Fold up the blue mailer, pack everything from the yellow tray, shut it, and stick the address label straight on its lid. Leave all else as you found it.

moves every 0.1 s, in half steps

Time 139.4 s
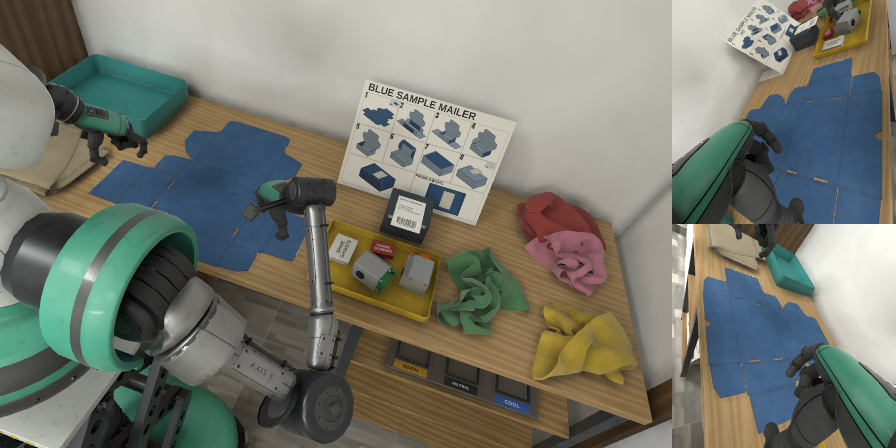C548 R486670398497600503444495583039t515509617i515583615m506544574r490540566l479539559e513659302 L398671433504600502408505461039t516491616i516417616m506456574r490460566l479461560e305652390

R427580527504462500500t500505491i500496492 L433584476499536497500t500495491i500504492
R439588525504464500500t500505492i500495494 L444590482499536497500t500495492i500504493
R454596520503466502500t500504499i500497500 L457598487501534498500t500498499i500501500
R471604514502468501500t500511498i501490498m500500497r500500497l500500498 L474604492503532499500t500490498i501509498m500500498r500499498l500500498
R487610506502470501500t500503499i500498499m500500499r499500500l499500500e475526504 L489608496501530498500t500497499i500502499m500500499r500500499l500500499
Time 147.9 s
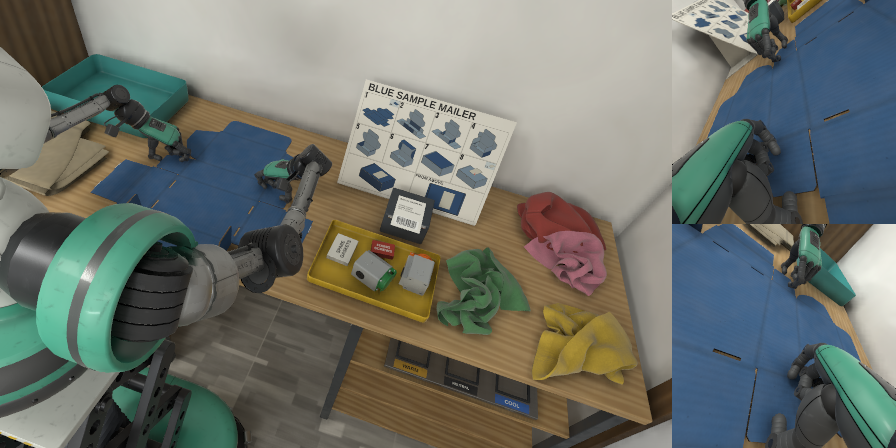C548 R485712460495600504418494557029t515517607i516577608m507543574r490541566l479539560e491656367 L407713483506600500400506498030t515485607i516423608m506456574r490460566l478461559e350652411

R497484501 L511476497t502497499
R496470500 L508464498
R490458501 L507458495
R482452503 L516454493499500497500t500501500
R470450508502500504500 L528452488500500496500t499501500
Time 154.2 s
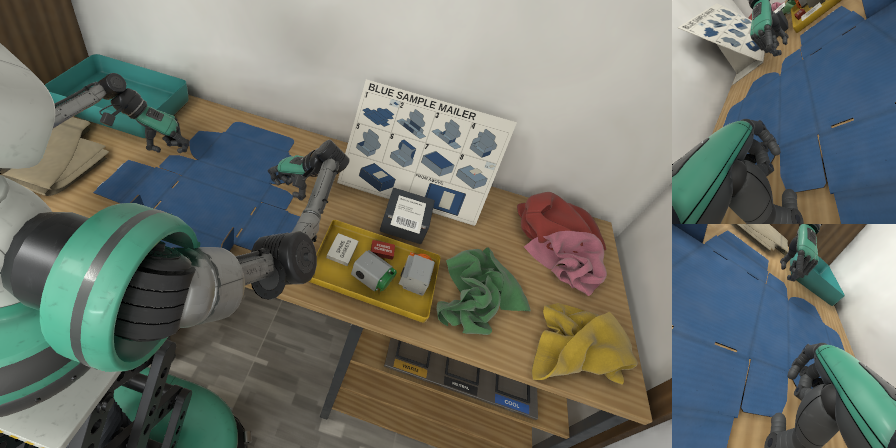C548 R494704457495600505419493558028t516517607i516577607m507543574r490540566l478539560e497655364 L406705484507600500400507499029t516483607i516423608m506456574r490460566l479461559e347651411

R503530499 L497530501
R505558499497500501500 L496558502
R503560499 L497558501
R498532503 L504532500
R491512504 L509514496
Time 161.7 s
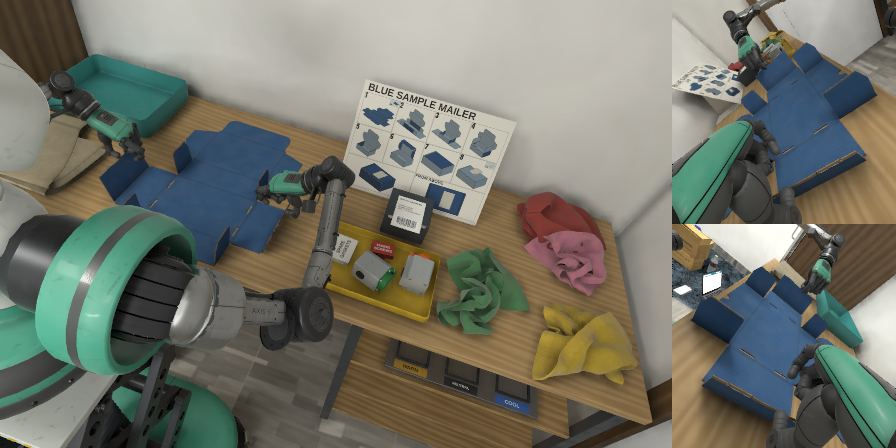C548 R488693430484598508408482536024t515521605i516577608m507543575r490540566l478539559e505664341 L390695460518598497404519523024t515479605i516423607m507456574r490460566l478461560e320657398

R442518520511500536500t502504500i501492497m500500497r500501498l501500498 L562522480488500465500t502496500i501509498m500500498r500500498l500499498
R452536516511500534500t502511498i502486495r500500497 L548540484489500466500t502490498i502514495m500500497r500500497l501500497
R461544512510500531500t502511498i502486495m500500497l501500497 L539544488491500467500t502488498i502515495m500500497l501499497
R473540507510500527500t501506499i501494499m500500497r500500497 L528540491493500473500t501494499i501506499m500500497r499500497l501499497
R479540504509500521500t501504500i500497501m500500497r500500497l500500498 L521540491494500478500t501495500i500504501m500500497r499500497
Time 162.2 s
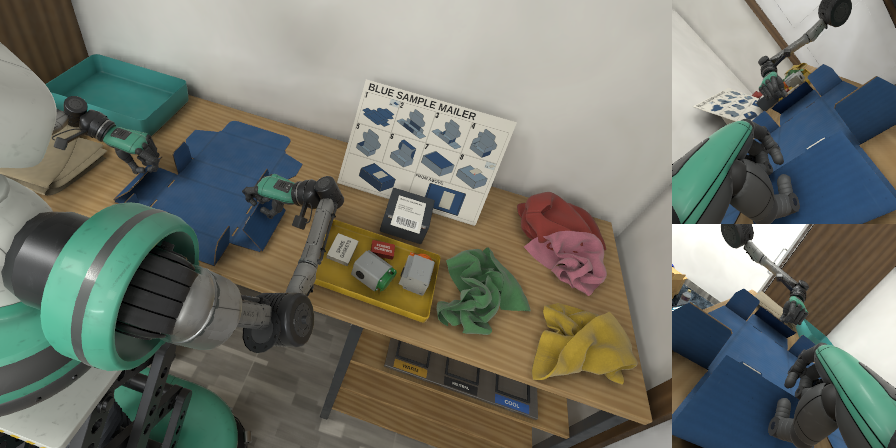C548 R476700434458589516417455532004t517533603i519561602m507543570r491540562l479539556e497671341 L402702456544589489413545521004t517467603i519440603m507456570r490460563l479460556e327665395

R487534502506500513500t501504500i500497501m500500497l500500498 L513534494496500486500t501495500i500504501m500500497r500500497l500500498
R493520500t501506499i500494500m500500497r499501498l500501498 L505522499t500506502i499494504m500500502r500500502l500500502
R506492497496500491500t500492504i499506504m499500506r499501504l500499505 L494492503502500508500t500509504m500499504l500501502
R519468495491500476500t500489505i499507504l500499505 L478470506507500525500i499495503
R535460490487500467500t500488505r500501504 L464460511510500535500t500506503m500500504r500500502l500500502
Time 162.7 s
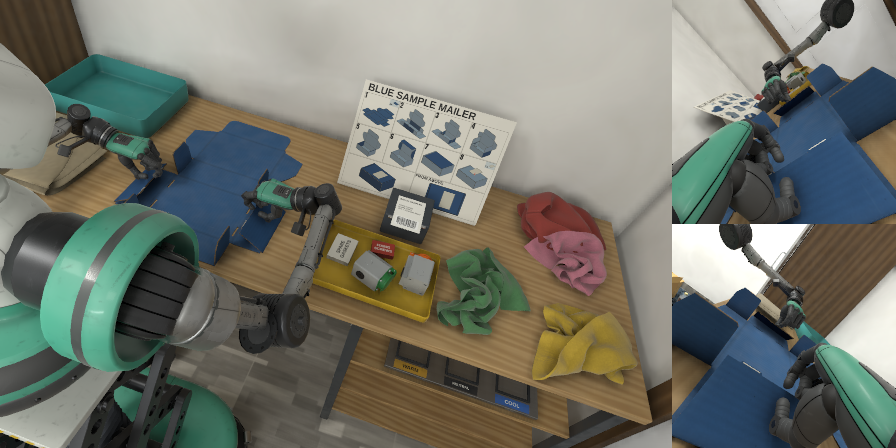C548 R476702434459590516416456532008t518530606i518563607m506543573r490541564l479539558e497671341 L402704456543590490413544521012t517472606i518435608m507455572r490460563l479461557e328666395

R547470486486500464500t500497502i500501501r500500502 L451470513509500537500t500500501i500502500r500500503l500500503
R564492481487496463500t500505498i500496499m500501500 L438492520509504537500t500497499i500502499m500501501r500500502e469460522
R567512479486492464500t500507497m500500498r500499499l500500499 L433512521510506535500t500494497i500504498m500500498r500500499l501500500
R547516486491494476500i500496498m500500498r500500498l500501498 L452516516507506525500t501494497i501504498m500500497r500500497l501500498
R520516493t500504499i500497499m500500499r500500497l501500498 L477516508i501505498m500500498r500500497
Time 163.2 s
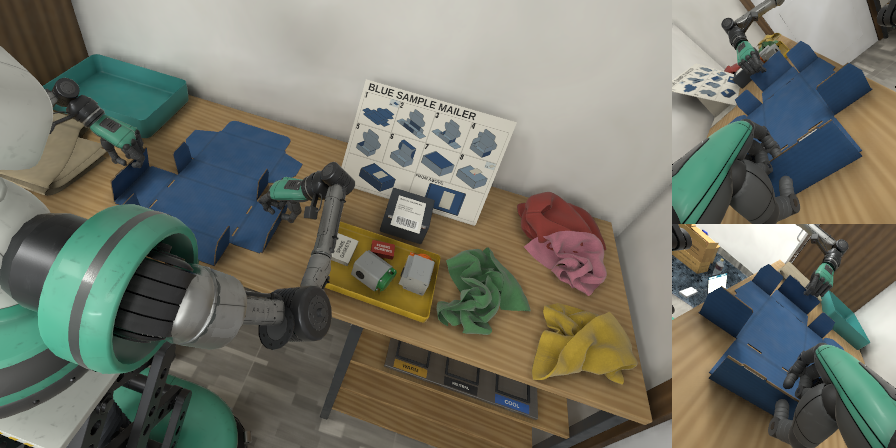C548 R491700429486599505407485533006t517532605i518561607m506543571r490540564l478539558e505664341 L388700460515599497405515526007t518468605i518437607m507456570r490460564l479460558e321657399

R503506502t500504499i500497499m500500498r500501498l501501498 Lt501497499m500500499r500500497l500500498
Rt500499501i499503501m500500502r500500502l500500502 L497518501t500497500i501505499m499500500l500500498
Rt500498502m500499504l500500502 Lt499503502i499498502m499500507r500500502l500500502
Rt500497502r500500503 Lm499500509r500499503l500501503
Ri500501501m500501502r500500504l500500501 Li499496502m500500510r500499503
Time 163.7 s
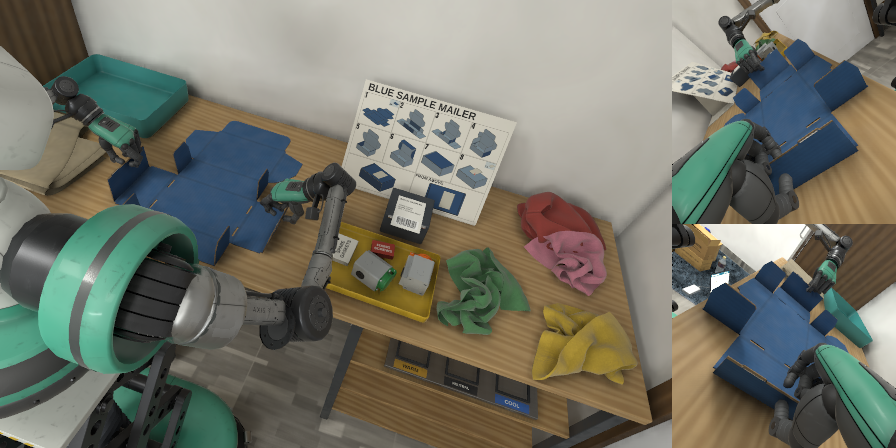C548 R491700429487599505406486532007t517531607i518563607m506543574r490541564l479539559e505664341 L387700460515599497405515527006t518468606i518437608m506457569r490460564l479461558e320657399

Rm500501501r500499504 Lm500499509r500500502l500500501
Rr500499502 Lm500500508
Rt500501499r500500499 L502518501m500499507
R500498504t500504499i500497500 L504518500t500497500i500501499m500500505
Rt500506500i500495500 Lt500495500i500502499m500500502
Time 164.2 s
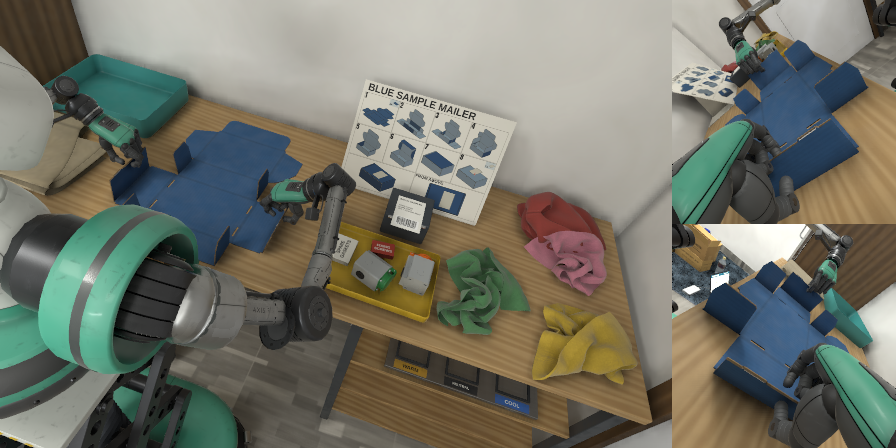C548 R491700429487599505406486532008t517530607i518563608m506543574r490540567l478539559e505664341 L387700460515599497405515527008t517469606i517434609m506457573r490460566l478461559e321657399

R500498504t500500499i500495500 Lt500496500
Rt500499499
Rt501505497i501496497m500500499r500500498l501500499 L499516502m500500502
Rt501513494i502490493m500500497r500500497l501500498
Rt502520489i503485489m500500497r500500497l501500497 Lt500499500
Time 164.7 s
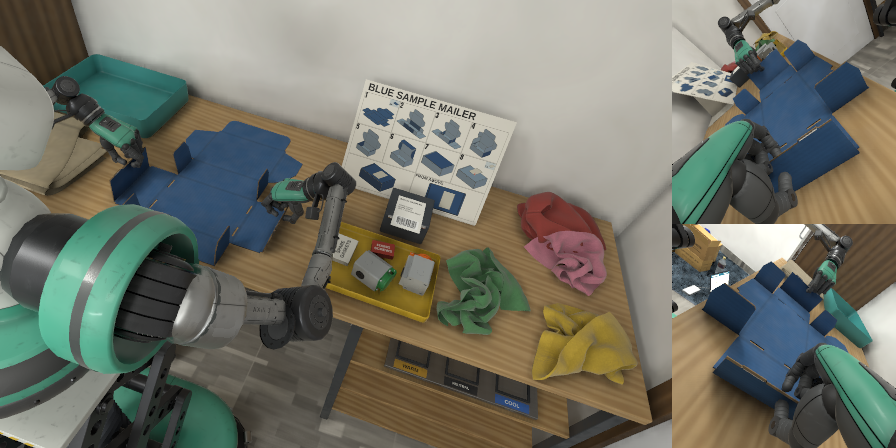C548 R491700429487599505406486532002t518532606i519555605m506543573r490541565l479539559e505664342 L388700460514599497405515527004t517464606i517435609m506457571r490460566l478461559e321657399

Rt502520489i503487492m500500497r500500497 Li500501499
Rt502521488i501491497m500500497r500500497l500500498 Lt500499500
Rt502517492i501495500m500500497r500500497l500500498 Lt500499500
Rt502514492i501496499m500500497r500500497l500500498 Lt500499500
Rt501512493i500498499m500500497r500500497l501501498
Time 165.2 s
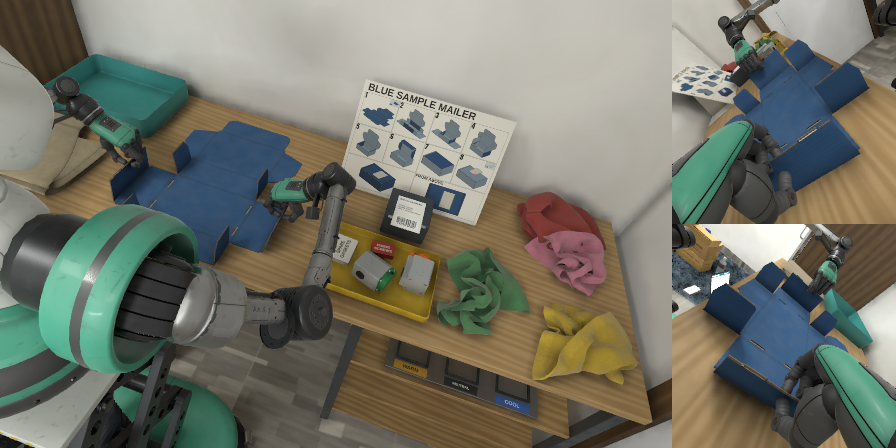C548 R491700429487599505406486532000t517535607i520549603m506544569r490542562l479539555e505664342 L388700460514599497405515527002t517463606i517436608m507457571r490460566l478461559e321657399

Rt501508495i500500501m500500497l501501498 Lt500499500
Rt501506496i500502502m500500497r500501497l500501498 Lt501499498i501505498m500500502r500500499
Rt501504497i500502502m500500497l500500498 Lt501492494i502512494m499500500r500500497l501500498
Rt500502498i499503501r500501497l500501499 Lt502485490i504518490m500500498l501500497
Ri499503502r500500499 Lt502486491i504517489m500500497r500500497
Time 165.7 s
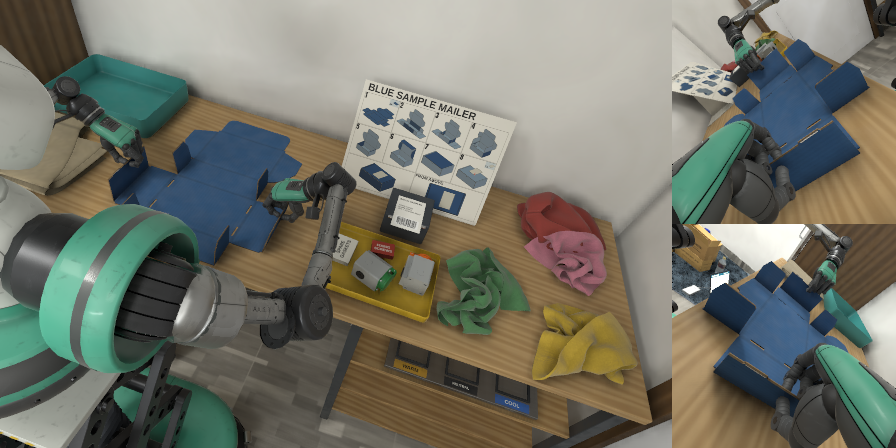C548 R491700429487599505406486532000t518535606i520552605m506545564r490543558l479541552e505664342 L388700460514599497405514527000t518457602i518441606m506457567r490460564l479461558e321657399

Rt500503500i499504503m500499507r500498505l500499505 Lt502488494i504516491m500499498r500500497l501500497
R499500502t500501500i500500502m500498511r500497509l500498508 Lm500499498r500500497
R494496503t500503499i500499500m500499509 L505506499498500499500t502488494m500499497r500500497l500500498
R488494505501500503500t501509495i501493495m500500504r500500502l500500501 L512498495498500496500r500500497l500500498
R480488507500500507500t502517491i503487491m500501499r500500497l501500497 L523486492494500490500t502487492i504518489l500500498
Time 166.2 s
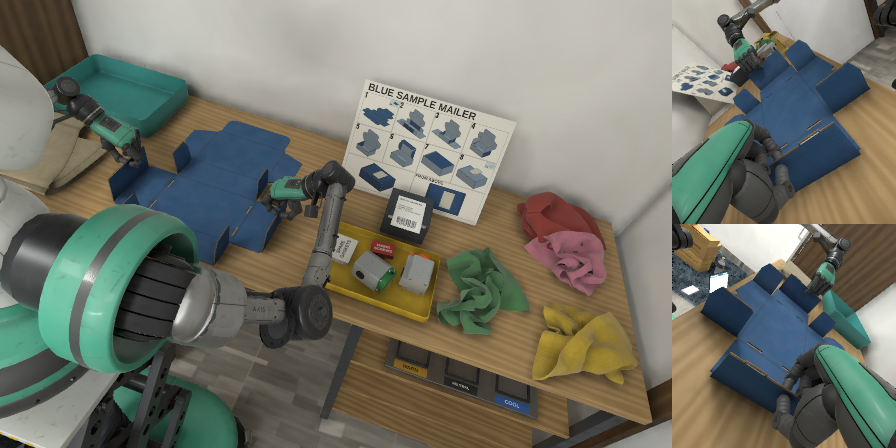C548 R490699429486599505407485532000t518538606i519553607m506543571r490540565l478539559e505664342 L388700460515599496405515526000t518456602i518442607m506455564r491460559l479461554e321657399

R474478508504500514500t503520487i504483488m500500497 L531474490494500483500
R469470510506500517500m500500497r500500497l501501498e496502502 L539466488493500475500t502485491r499499498l500499499
R466472508508500523500t503520487i504482487m500500497r500500497l500501498 L540468486493500473500i504519487l500499499
R462474510508500526500m500500497l500500498 L544474484491502472500
R461478512508500526500t502515491i503486490m500500498l500500499 L544482484491502472500t502490496i504516489r500499500
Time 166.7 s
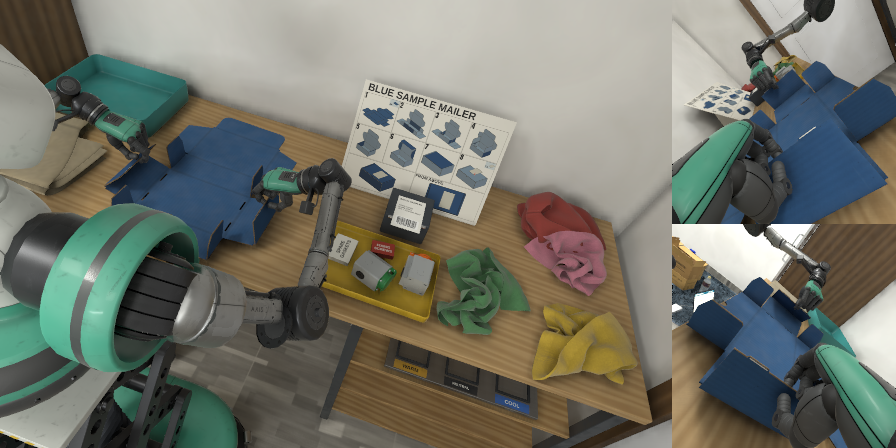C548 R482692432472595510410470532000t518538606i519553608m507544567r490540560l479540554e503665342 L398693457533594491409534525000t519448593i519446608m506455563r490459557l479460552e323660398

R466484511508500523500t501505497i501495497m500500501r500500501 L531490490495500481500t500505506i500501498r501500500
R473488507506500517500t501500500i500499499m500500502l500500501 L517490494t499508508i499496502r500501500
R476484505t500499500i500500499 L516466488503500499500t499509508i499496501r500501500
R478472506499498502500 L524438479508500502500t500506507i500498500
R472456505499498495500i500499498 L516438468519498506500t500504504i500500499
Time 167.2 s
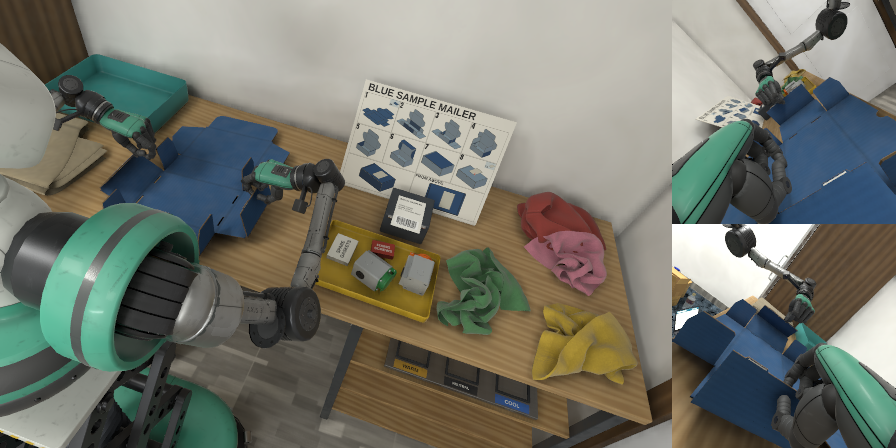C548 R475688434461591514414459530000t517537605i519555609m507543568r490540561l479540555e501667343 L404685454540591491412541525000t518452598i518443610m506455563r490460557l479460552e324661397

R463448504496500486500t501498500i500501499 L503460458528496511500t500507505i500498499m500501504r500500503l500501502
R457456503493500480500t500492501i499509500m500500502r500500502l500500502 L493476452531494513500t499514507i499493499m500501507r500500504l500501505
R455470502492500474500t500497501i499504500m500500504 L491480451534494513500t499510506i500500498m500501507r500500507
R451488504491500472500t500493502i499507500m500500505r500500503 L490486448534496513500t500511504i500496499m500502504r500499504
R445502508491500472500t500497500m500500502l500500502 L491492444534496513500t500506501i500499499m500501503r500499503l500500502
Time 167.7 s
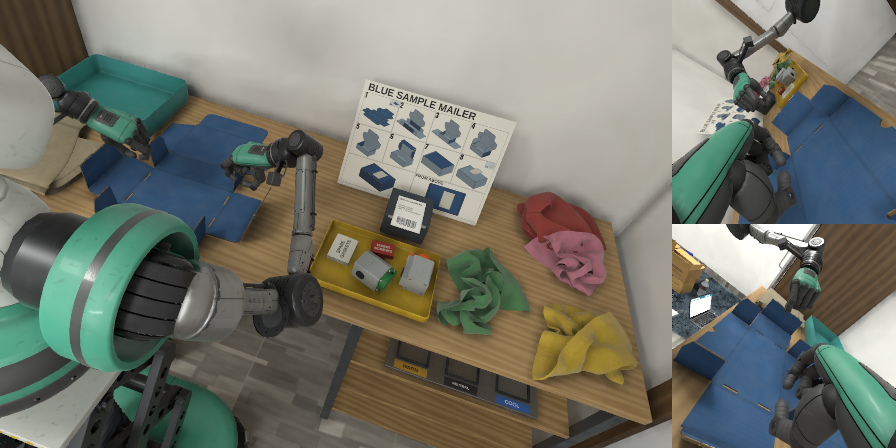C548 R465679435478597508408477532006t517531607i518561608m507543572r490540564l478540557e501664348 L403678444529594519407523530001t517464605i518440608m506457571r490460563l478461557e311659390

R435520513490500473500t499491501i499508500m500500502r500500502 L490502437531496513500t500510501i499493500m500500502r500500502
R427534518492500474500t499488500i499512500 L488512429531496513500t500503500i500498500m500499502l501500502
R425546522492500477500t497488504i498515502m500500502l501499501 L485520422533496514500t499507501i499494500
R429548519495500481500t498491502 L485522422532496512500t499510501i499490500m500499502r500500501
R455532511498500487500t499495501 L491514447519498506500t498514504i498485503l500500501
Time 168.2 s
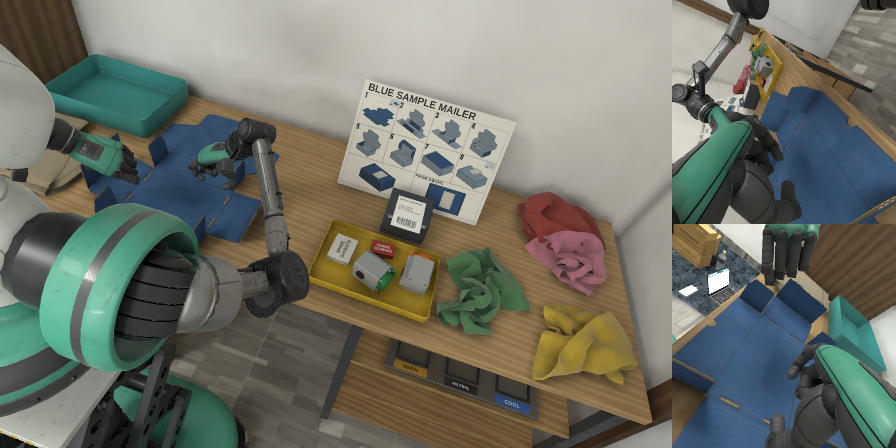C548 R448688439499600500405500533031t515516610i516579610m507543574r490540566l479539559e494663358 L400680427517587546405502530018t517476607i517430608m506457574r490460566l479461559e296653378

Lt497515511i498483511
L501502498t499514515i499486515
hold
R502500501 L500500500500500500500
Li500500501
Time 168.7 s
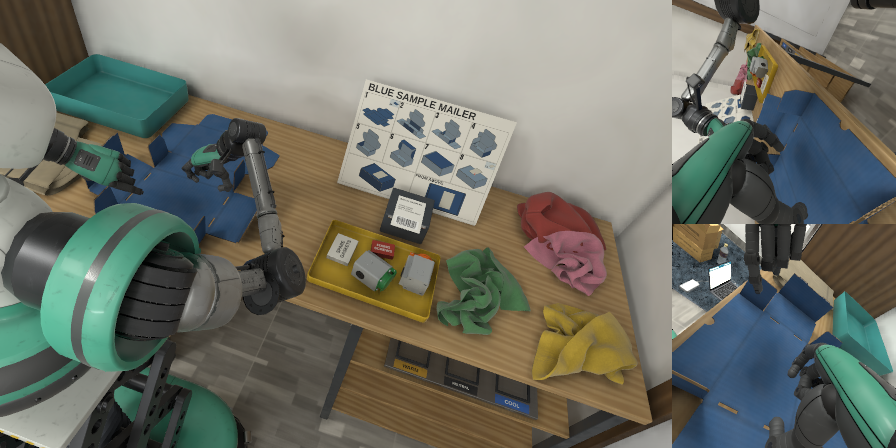C548 R446690440502600500406502533034t515513609i515580610m507543574r490540566l479539559e493663359 L399681424516586549405501530047t515495623i515411624m506456575r490460566l479461560e295652376

Lt500501501
Li500499500
R500500500 Lt500505501i501495501m499499511r500501505l500500501
Lt500510500i503491501m498491531r499499524l501503513
Lt500513499i505487500m498463546r497473549l499491538
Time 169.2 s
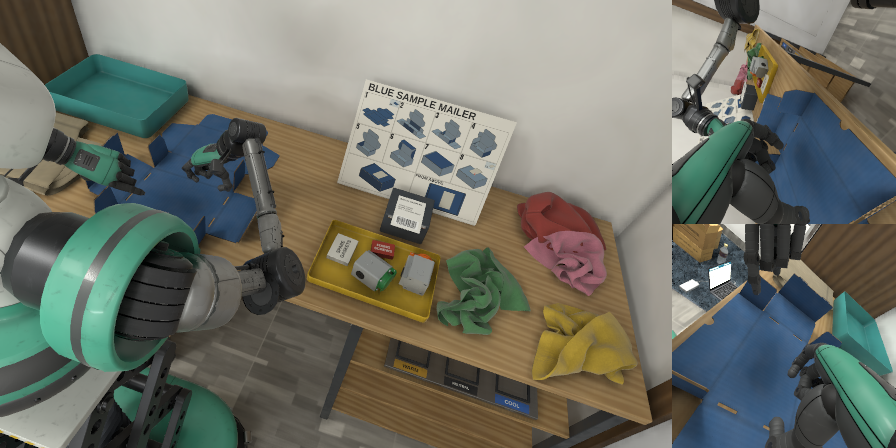C548 R446690440502600500406502533034t515513609i515580610m507543574r490540566l479539559e492663359 L399681424516586549405501530056t515501624i516405625m506456589r490462575l479463564e295652376

Lt500511499i505492500m498441536r496446549l495458546
Lt500507499i503494499m500449516r498438526l492435526
Lm500476501r500465505l494451504
Lm500491500r501484498l499478494
Lm500497500r500493499l500492496
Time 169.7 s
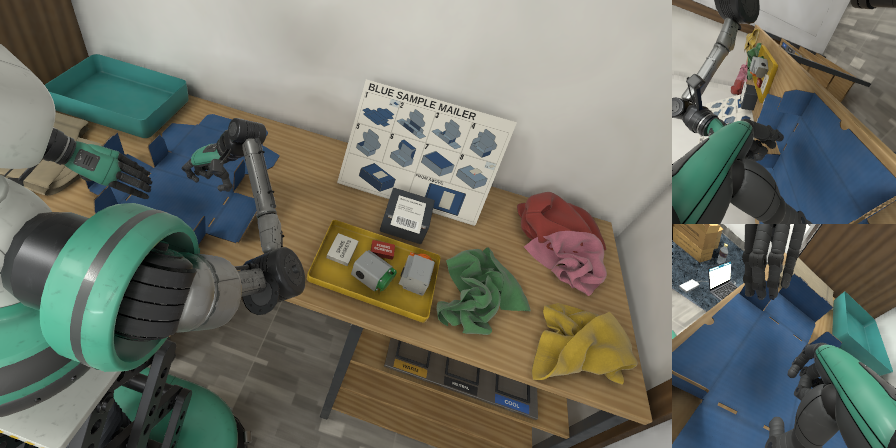C548 R446690440502600500405502533034t515513609i515580610m507543574r490540566l479539559e492663359 L399681424516586549405501530096t515512623i521394624m504396625r487399622l472403606e295652376

Ri500500501
Rt500498504i500503505m499500504r500500501 Ll499494497
Rt503492511i501511512m499503521r500498512l500499504
Rt500484514i503519513m498525542r497512541l500501526
Rt500479509i504517508m498549543r496544553l497524546
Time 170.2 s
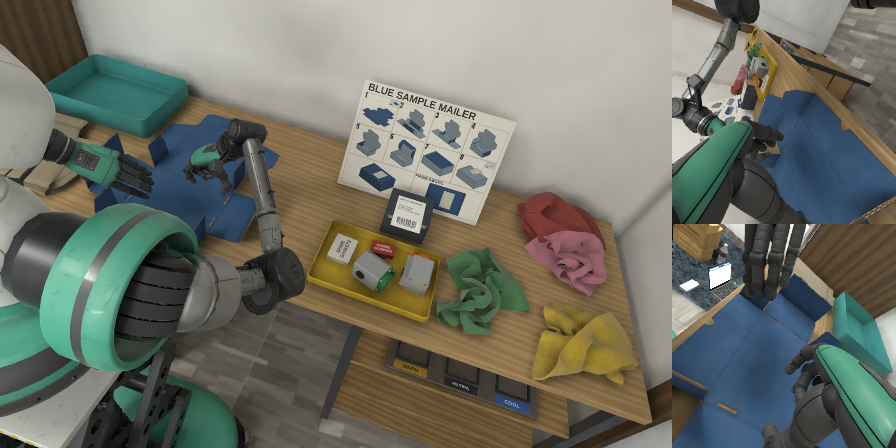C548 R446690440502600500405502533052t517504621i516594623m505548600r490538584l480536568e492663359 L399681424516586549405501530096t515512623i521394624m504394625r487394622l472396602e295652376

Rt499484503i505512502m499556526r496561539l492559538
Rt499493500m500532509r499548514l493562514
Rt499497499m500518500r501526500
Rr501512498l500513494
Rl500504498
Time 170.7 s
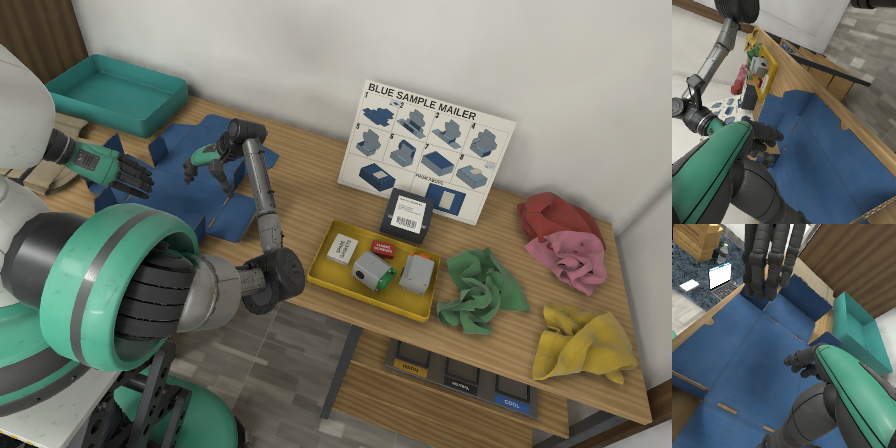C548 R446690440502600500405502533096t515488623i521605625m504605626r487604622l472602603e492663359 L399681424516586549405501530096t515512623i521394624m504394625r487394622l472396602e295652376

hold
hold
hold
R485514505t500507502i500495501m500495500r500495500l500497502
R472528509t500509502i500492501m500492500r500492500l500494503
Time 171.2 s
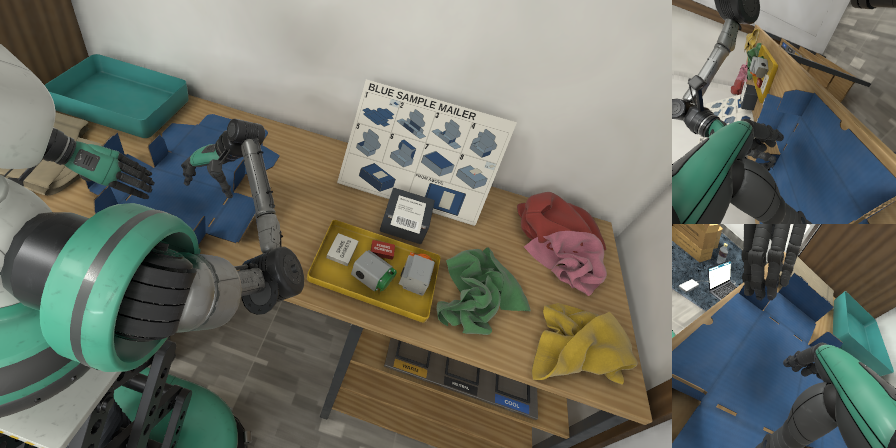C548 R446691440502600500406502533096t515489623i521603625m504605625r487605622l472603603e492663359 L399681424516586549405501530096t515512623i521394624m504394625r487394622l472396602e295652376

R461536512498498499500t500509501i500490500m500488500r500488500l500491504
R463534513t500507500m500488500r500489500l500492504
R463534513500498500500t500510500i500497498m500488500r500489500l500494503
R464534511t500511500i500493499m500495500r500494500l501491502
R467540509t500511500i500489500m500495500r500495500l501490501
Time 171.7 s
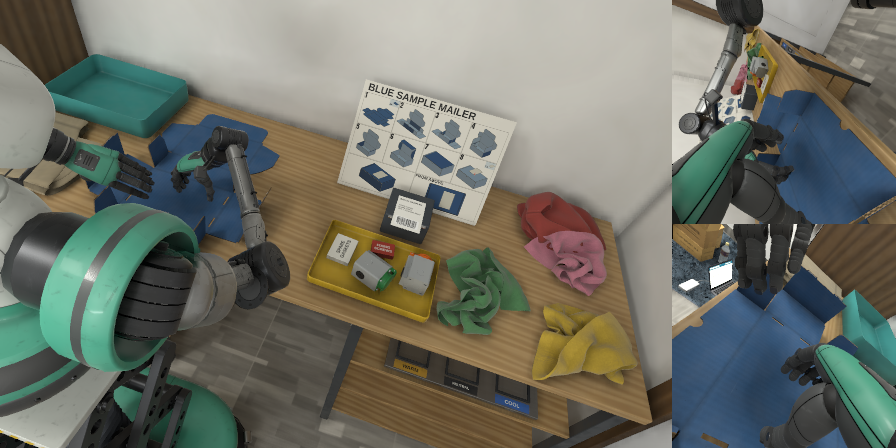C548 R435701444502600499405502531066t515507625i521588625m504588625r487588622l473588609e485665362 L399681424516586549405501530096t515512623i521394624m504394625r487394622l472396602e295652376

R472544509502498501500t500503500i500495500m500495500r500495500
R481544505t500503500i500495500m500495500r500495500l500497500
R495538501t500503500m500495500r500496500
R508524498
R520512493t500503500i500498500
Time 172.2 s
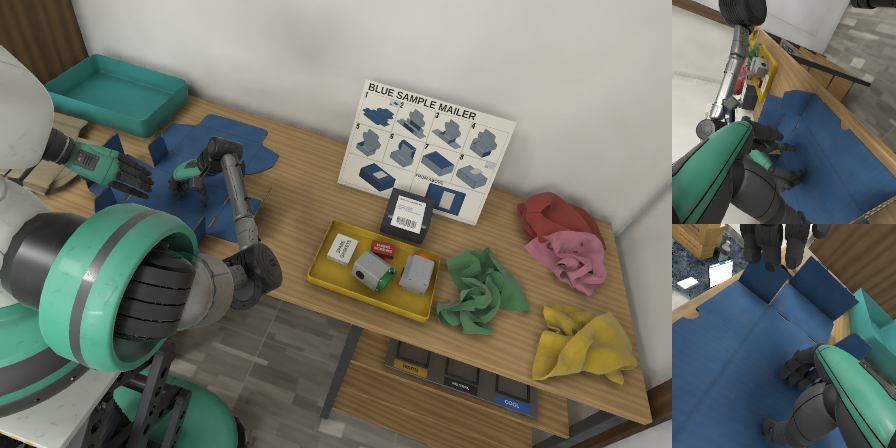C548 R433708445501600500405501530053t515513624i521581625m504582625r487582622l473583609e482667362 L399681424516586549405501530096t515512623i521394624m504394625r487394622l472396602e295651376

R538512490t501512499i500493500m500496500r500499500
R552514486t501518497i500488499m500493499
R558514483t501510498i500492499m500495499
R557512482t499500500i500495500m500499500
R549512487t499484502i500501500m500504501
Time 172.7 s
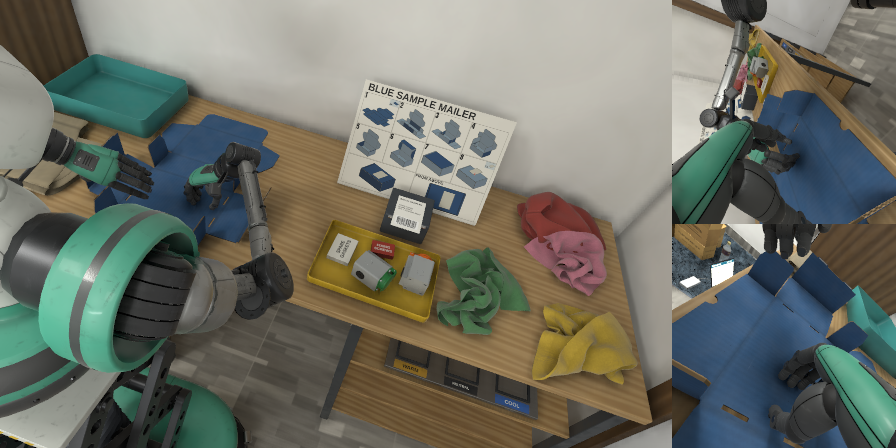C548 R444708442500600501405500530037t516527623i521580625m504577625r487581622l473583609e487667358 L399681424516586549405501530096t515512623i521394624m504394625r487394622l472396602e295652376

R536512489i500502500
R522512494t500489501i500498500
Rt500488501
Rt500489501m500499500
Rt499488501i500499500
